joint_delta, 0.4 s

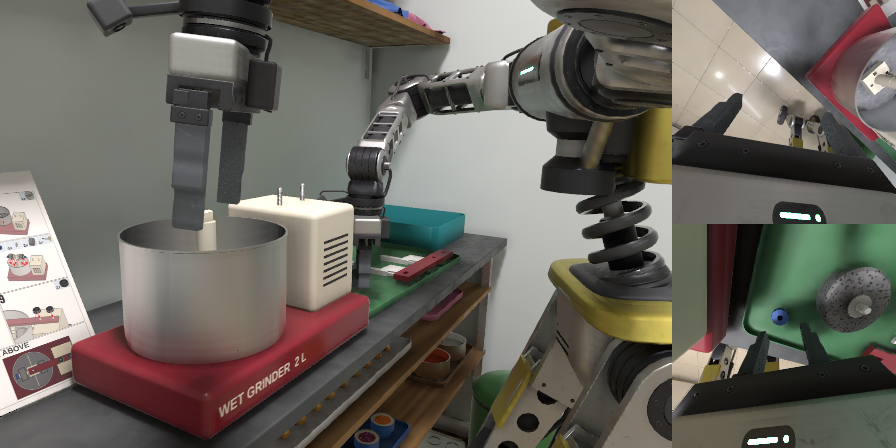R joints 87 49 -118 122 -109 66 68, 333 -187 62, 0 0 -100, 17 -99 0, 44. L joints 95 70 -83 109 -88 97 45, 421 331 280, 10 1 -100, 10 -100 0, 110. Torso joints 423. Base. Camera 266 736 348, 13 -97 -20, -99 -13 3

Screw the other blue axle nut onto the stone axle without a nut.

R490493500496490497529500 L500500500500501501500500 T499 B500500500
